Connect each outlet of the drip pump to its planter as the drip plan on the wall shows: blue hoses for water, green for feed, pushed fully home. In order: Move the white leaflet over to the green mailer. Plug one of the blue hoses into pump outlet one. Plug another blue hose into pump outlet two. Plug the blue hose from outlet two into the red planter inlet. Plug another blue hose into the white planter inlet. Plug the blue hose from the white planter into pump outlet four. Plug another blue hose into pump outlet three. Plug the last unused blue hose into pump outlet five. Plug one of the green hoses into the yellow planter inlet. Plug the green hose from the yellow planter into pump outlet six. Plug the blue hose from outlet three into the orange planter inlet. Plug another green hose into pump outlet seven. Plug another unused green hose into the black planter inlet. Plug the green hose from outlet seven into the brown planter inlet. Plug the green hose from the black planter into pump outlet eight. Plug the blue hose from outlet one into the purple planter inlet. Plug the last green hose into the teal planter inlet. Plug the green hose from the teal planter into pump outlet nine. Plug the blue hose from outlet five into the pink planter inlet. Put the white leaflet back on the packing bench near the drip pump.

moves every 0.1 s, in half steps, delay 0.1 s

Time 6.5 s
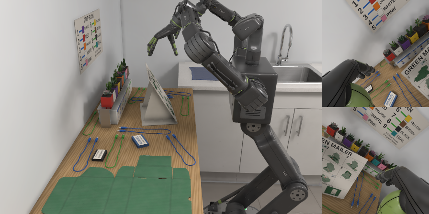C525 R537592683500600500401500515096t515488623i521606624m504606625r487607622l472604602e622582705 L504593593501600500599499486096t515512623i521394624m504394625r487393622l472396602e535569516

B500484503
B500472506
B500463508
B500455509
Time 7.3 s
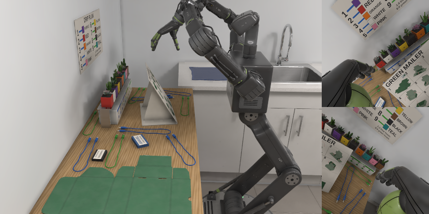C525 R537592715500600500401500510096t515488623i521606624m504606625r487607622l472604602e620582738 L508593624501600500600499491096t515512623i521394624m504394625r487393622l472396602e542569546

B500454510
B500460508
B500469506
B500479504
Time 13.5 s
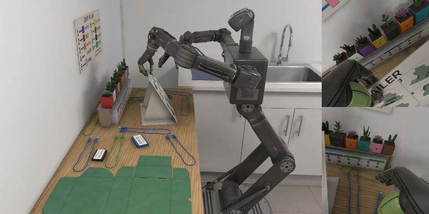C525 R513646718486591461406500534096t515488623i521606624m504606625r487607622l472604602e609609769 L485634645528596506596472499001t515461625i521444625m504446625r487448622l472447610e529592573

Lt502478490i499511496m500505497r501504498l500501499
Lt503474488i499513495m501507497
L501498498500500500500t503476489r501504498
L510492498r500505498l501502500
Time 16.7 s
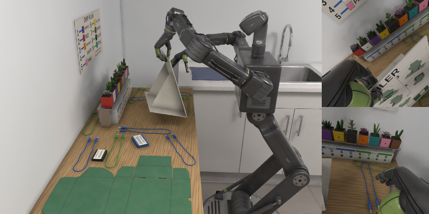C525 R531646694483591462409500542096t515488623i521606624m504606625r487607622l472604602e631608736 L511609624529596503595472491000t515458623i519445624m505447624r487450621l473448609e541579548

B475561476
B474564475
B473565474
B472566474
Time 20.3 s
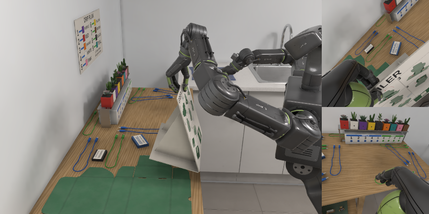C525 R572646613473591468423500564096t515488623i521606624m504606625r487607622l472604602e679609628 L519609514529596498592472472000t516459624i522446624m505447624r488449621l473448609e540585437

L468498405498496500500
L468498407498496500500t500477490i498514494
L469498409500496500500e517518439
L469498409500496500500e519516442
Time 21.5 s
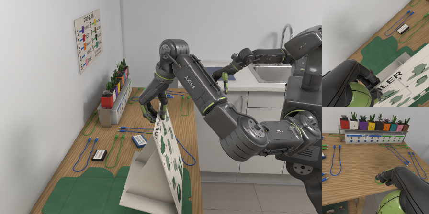C525 R571646613473591468423500564096t515488623i521606624m504606625r487607622l472604602e679609628 L497610455529596501594472482000t516459624i523446624m505447624r488449621l473448609e551599405

L483530446
L491538469
L497542488
L501544498
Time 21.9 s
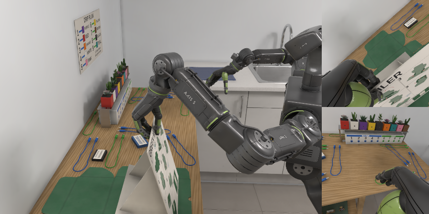C525 R571646613473591468423500564096t515488623i521606624m504606625r487607622l472604602e679609628 L494618447529596501594472482000t516459624i523446624m503447624r488449621l473448609e553604400

L502544500500498500500
L498538500
L492532500
L484524502
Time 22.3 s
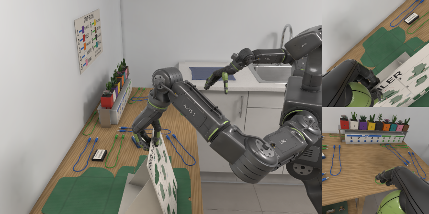C525 R571646613473591468423500564096t515488623i521606624m504606625r487607622l472604602e679609628 L493627447529596501594472483000t516459624i523446624m503447624r488449621l473448609e554608398

L478518501
L478520501i497514493m501504498
L476522502
L475524500
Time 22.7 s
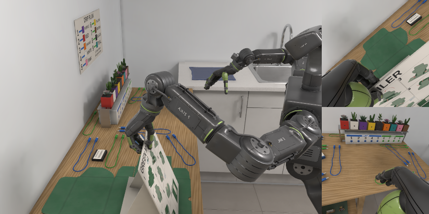C525 R571646613473591468423500564096t515488623i521606624m504606625r487607622l472604602e679609628 L487629448529596501594472483000t516459624i522446624m504447624r487449621l473448609e552608400

L477522499
L480522501e494498508
L480514501e496496507
L488508501
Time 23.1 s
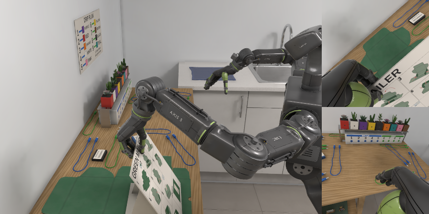C525 R571646613473591468423500564096t515488623i521606624m504606625r487607622l472604602e679608628 L482633448529596501594471483000t516459624i522446624m504447625r487449622l473448609e550607403

hold
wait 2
Lt500482492i498512495m500504498r501503499
Lt500494498i499504499m500501500r500501500
Lt500501500i500499500m500499500r500499500l500499500
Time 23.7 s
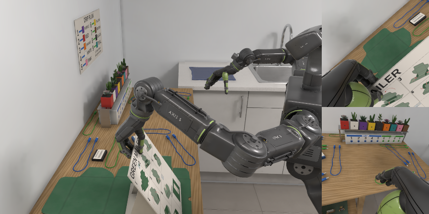C525 R572646613473591468423500564096t515488623i521606624m504606625r487607622l472604602e679608628 L482633448529596501594472483000t516460624i522446624m504447625r488449622l473448609e549607403

Lt500502500i501496500m500496500r500496500l500496500
Lt500504500i501494500m500494500r500494500l500494500
Lt500516500i500483501m500483501r500480501l500480500
Lt499518499i499487501r500483500
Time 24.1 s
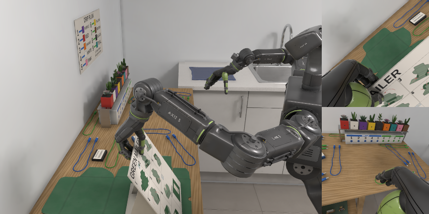C525 R571646613473591468423500564096t515488623i521606624m504606625r487607622l472604602e679608628 L481634448529596501594471483015t516468625i523438625m504439625r487440622l473439609e549607403

Ll499488500
Lt500504500i499498500r500496499l500496500
Lt500499501m500499500
L500494500t500497501l500499500
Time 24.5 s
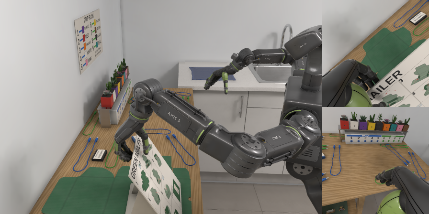C525 R571646613473591468423500564096t515488623i521606624m504606625r487607622l472604602e679609628 L481634448529596501594471483036t515480624i521429625m504429626r488428621l473427609e549607403

L490476500t500498500
L480456503
L478448503
L484446502
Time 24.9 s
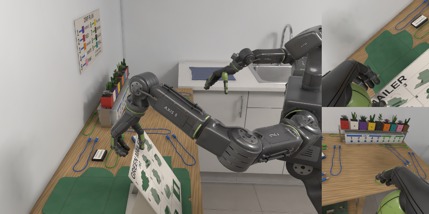C525 R571646613473591468423500564096t515488623i521606624m504606625r487607622l472604602e679608628 L477627448529596501594471483034t515478624i521429625m504429626r488428621l472426609e546604408

L508438498
L537434500500500502500
L562444512505500505500
L578458527512498506500e530500462
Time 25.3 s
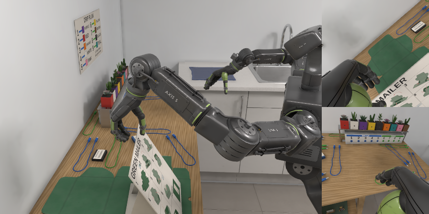C525 R571646613473591468423500564096t515488623i521606624m504606625r487607622l472604602e679609628 L483614450527596503595473483034t515478624i521429625m504429626r488428621l472426609e548600408

L585478546518496508500e531508458
L586494560523494509500
L587500566523494511500
L588500568525496511500
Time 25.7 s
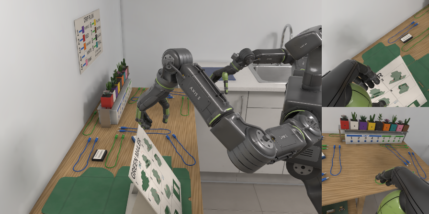C525 R571646613473591468423500564096t515488623i521606624m504606625r487607622l472604602e679608628 L501612462519597517597483483034t515478624i521429625m504429626r488428621l472426609e555604399

L588500570525496511500
L590502568525494511500
L590500568525494513500
L582500563525496511500
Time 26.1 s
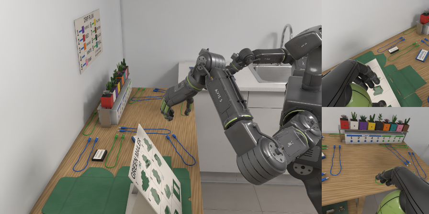C525 R572646613473591468423500564096t515488623i521606624m504606625r487607622l472604602e679608628 L519612477509593535599496485034t515478624i521429625m504429626r488428621l472426609e559607394

L552500539515498505500
L520500514506500501500
hold
hold
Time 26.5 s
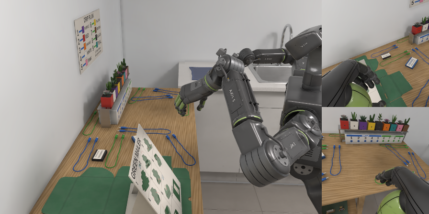C525 R572646613473591468423500564096t515488623i521606624m504606625r487607622l472604602e679608628 L526612483506591541599500486034t515478624i521429625m504429626r488428621l472426609e559607393

L500500498
hold
L500498500
L500498502
hold
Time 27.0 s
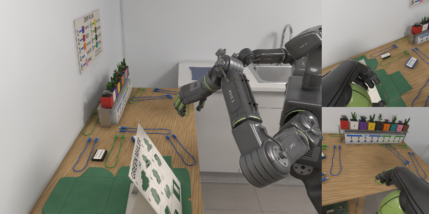C525 R572646613473591468423500564096t515488623i521606624m504606625r487607622l472604602e679608628 L526612483507591542599499486034t515478624i521429625m504429626r488428621l472426609e559607393

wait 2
Lt500501500i500498500
Lt500508502i499489502m500509495r500505498l500501500
Lt499520502i496477502m501522478r501519487l503514496
Lt500528499i495472498m502526459r502530467l506531480
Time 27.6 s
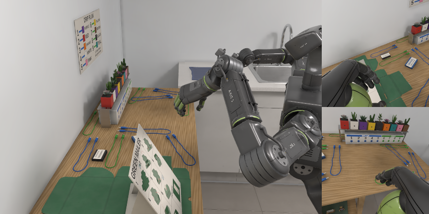C525 R572646613473591468423500564096t515488623i521606624m504606625r487607622l472604602e679608628 L526612483507591542599499486040t515483626i521421627m504435622r488432620l472427609e559607394

Lt500525497i495478496m502517461r502525454l506531462
Lr501510462l502517460
Lm500500489r501501480l501504476
hold
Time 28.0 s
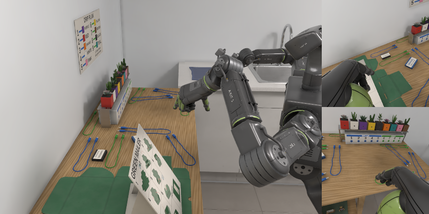C525 R572646613473591468423500564096t515488623i521606624m504606625r487607622l472604602e679608628 L526612483507591542599499486070t515511623i515396624m506457578r490460569l478461565e559607394

Lm500499497r500500498l501500498
Lr500500498l501500498 B500499500
Lm500500499 B502495502
Ll500500498 B505488504
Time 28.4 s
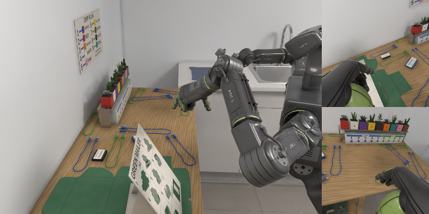C525 R572646613473591468423500564096t515488623i521606624m504606625r487607622l472604602e679608629 L526612483507591542599499486071t515512623i515395624m506456575r490460566l479461563e559607394

Ll500500498 B507482506
Ll500500498 B509476507
L502498508l500500498 B511471509
B513465511
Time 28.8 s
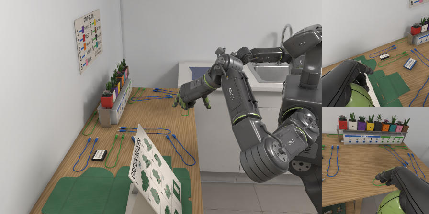C525 R570646621474591468422500562096t515488623i521606624m504606625r487607622l472604602e677609640 L527612490506591542599499488071t515512623i515395624m506456574r490460566l479461561e562607403

B515460513
B517456514
B519452515
B521448517
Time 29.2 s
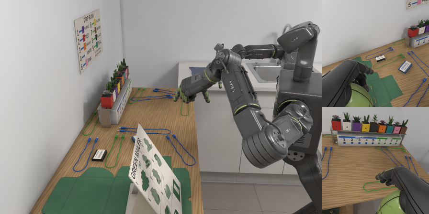C525 R566646637475591467419500559096t515488623i521606624m504606625r487607622l472604602e671608662 L528612504504591542600499492071t515512623i515395624m506456574r490460566l479461560e567607420

B522444518
B523441519
B525438520
B526436520
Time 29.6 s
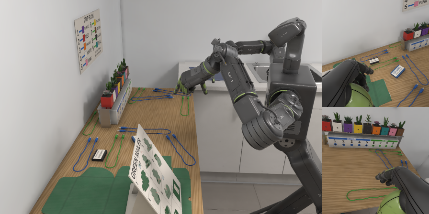C525 R559646659477591465416500554096t515488623i521606624m504606625r487607622l472604602e663608691 L529612525502591542600499497071t515512623i515395624m506456574r490460566l479461560e573607443

B526435520
B526434521
B526434522
B526434521
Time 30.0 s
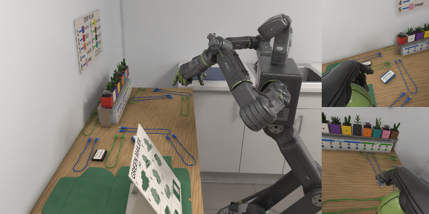C525 R550646685480591464413500549096t515488623i521606624m504606625r487607622l472604602e651608723 L528612549499591542600499504071t515512623i515395624m506456574r490460566l479461560e577607470

B526435521
B525436520
B524438520
B524440519
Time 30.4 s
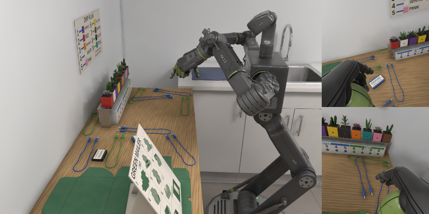C525 R539646710482591463410500544096t515488623i521606624m504606625r487607622l472604602e638608753 L526612572497591542600499510071t515512623i515395624m506456574r490460566l479461560e580607496

B523443518
B521446517
B519450516
B518454515
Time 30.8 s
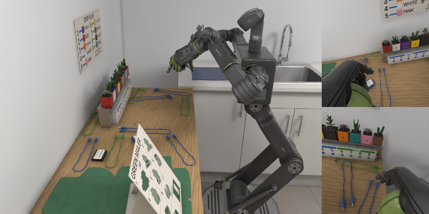C525 R529646730484591462408500538096t515488623i521606624m504606625r487607622l472604602e626608778 L523612593494591542599499515071t515512623i515395624m506456574r490460566l479461560e581607519

B516459513
B514464511
B512470510
B510475508
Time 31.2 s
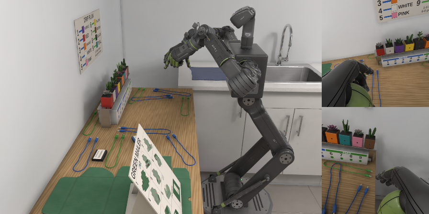C525 R521646745485591461406500535096t515488623i521606624m504606625r487607622l472604602e616608795 L520612607493591541598499519071t515512623i515395624m506456574r490460566l479461560e581608534

B507481506
B505487504
B503493503
hold
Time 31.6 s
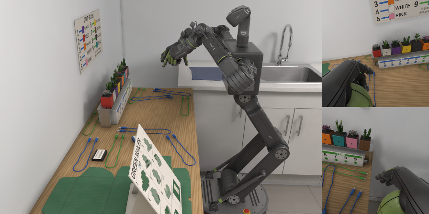C525 R517646750486591461406500533096t515488623i521606624m504606625r487607622l472604602e612608801 L519612612492591541598499521071t515512623i515395624m506456574r490460566l479461560e581608540

hold
hold
hold
hold
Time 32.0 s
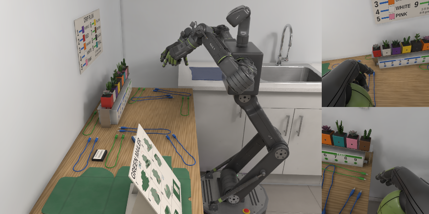C525 R517646750486591461406500533096t515488623i521606624m504606625r487607622l472604602e612608801 L519612612492591541598499521071t515512623i515395624m506456574r490460566l479461560e581607540

L478534493500484500500t500496501i500505501
L457570483500466500500t500489501i500512501
L448586479500460500500t500487501i500512501
L448584479500460500500t500488498i500509498
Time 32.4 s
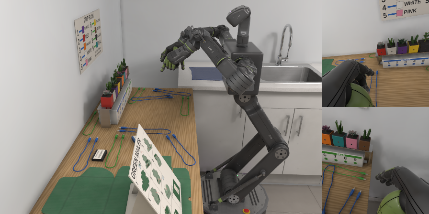C525 R517646750486591461406500533096t515488623i521606624m504606625r487607622l472604602e612608801 L512622610486591540593499536058t515504624i515405626m506456574r490460566l479461560e580610540

L448584479500460500500t500490493i500510489
L448584481499460502500t501488485i501512482
L448584481499460502500t501490485i501510485e464504514
L448582481500460500500t501489489i501509492e455508521
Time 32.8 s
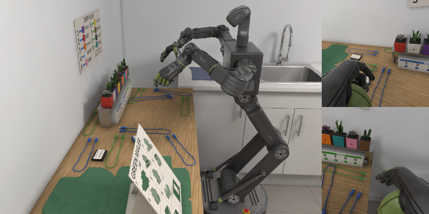C525 R517646750486591461406500533096t515488623i521606624m504606625r487607622l472604602e612608801 L500641605475591533579499562034t516488614i516421611m506456574r490460566l479461560e573613542

L448580481500460500500t501488495i501510498e450512524
L448584481498460500500i501512500e447516527
L448582481498460500500t500496500i500501500e442518534
L446582482500462500500t500496498i501503498m500500498r500500498l500500498e445522535
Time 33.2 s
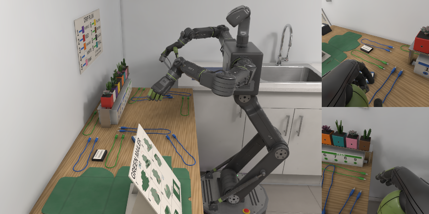C525 R517646750486591461406500533096t515488623i521606624m504606625r487607622l472604602e612608801 L488659601466591524557499582016t517476606i517433608m506457574r490460566l479461560e562616548

L441578485500466502500t500496500i500503500m501500500r500500501l501500500e445524539
L436572488499472502500t500501499i501506499r500499500e441524548
L427564494498480500500t501495498i502511497m500500498r500499498l500499498
L418554501500490500500t500499500i500501500m499500501r499500500l500500501
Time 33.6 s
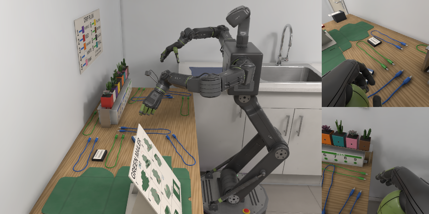C525 R517646750486591461406500533096t515488623i521606624m504606625r487607622l472604602e613609801 L474676598462591515536500593012t517473606i518437607m507457574r490460566l479461559e549621558

L415550503t500494499i500503499m500500499r500500499l500500499
L419542504t500500501i499495502m500500502r500500502l500500501
L449522503500500502500r500500501
Ll500500501e489498515
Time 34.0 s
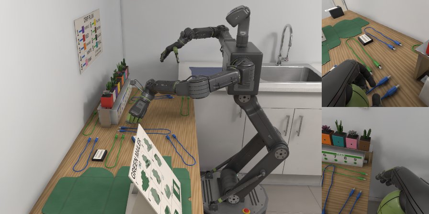C525 R517646750486591461406500533096t515488623i521606624m504606625r487607622l472604602e613609801 L456688599462591514533499594006t517469605i518438606m506457574r490460565l479461559e541627568

L500494498t500501501
hold
hold
L513520503500502500500
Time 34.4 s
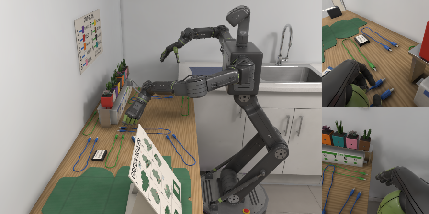C525 R517646750486591461406500533096t515488623i521606624m504606625r487607622l472604602e613609801 L455687598461591514533500594009t517470606i518436607m506457574r490460566l478461559e541626568

L522540505
L519542504500502500500
L508530500
L498520499
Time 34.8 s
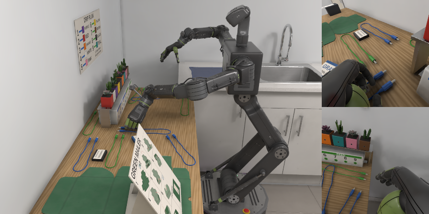C525 R517646750486591461406500533096t515488623i521606624m504606625r487607622l472604602e613609801 L458695600461591515535500594009t517470606i518436607m506457574r490460566l478461559e542630568

L488512501
L482506502
L480504503i499500501
L478504503
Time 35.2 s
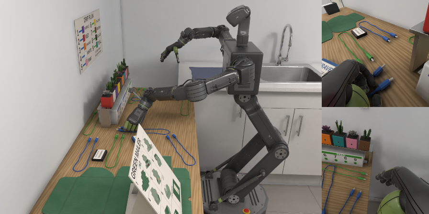C525 R517646750486591461406500533096t515488623i521606624m504606625r487607622l472604602e612608801 L455697600461591514534500594009t517470606i518436607m506457574r490460566l478461559e540631571

L478504503
L482508500
L485510499
L490510500i499498501
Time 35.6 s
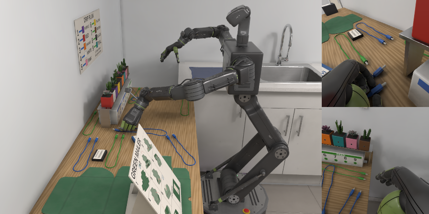C525 R517646750486591461406500533096t515488623i521606624m504606625r487607622l472604602e612608801 L451697600460591514534500594008t517470606i518437607m506457574r490460566l478461559e538632574

hold
hold
Li499498502
Lt500496500i500504501
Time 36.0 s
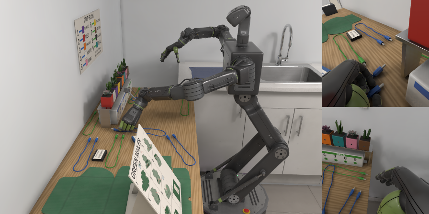C525 R517646750486591461406500533096t515488623i521606624m504606625r487607622l472604602e612608801 L450697600460591514534501594008t517470606i518436607m506457574r490460566l478461559e538632575

hold
Lt500496500i500505500
Lt500497500i500505500
L500510502t500501499i500502499
